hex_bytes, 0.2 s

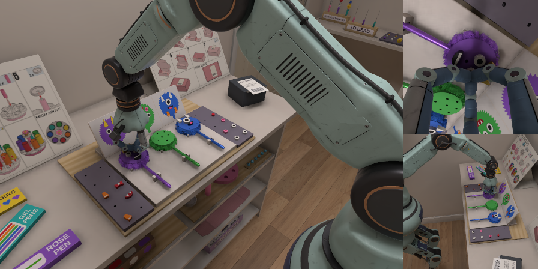R -174 545 609, 1 100 0, -73 1 69, 0, tips 0 -7 133, 7 4 133, -6 4 134. Base. Camera 606, 3 62 78, 100 -4 0

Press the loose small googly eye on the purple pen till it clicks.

7FF800829800800800FFF800800800800800800800800800800800800
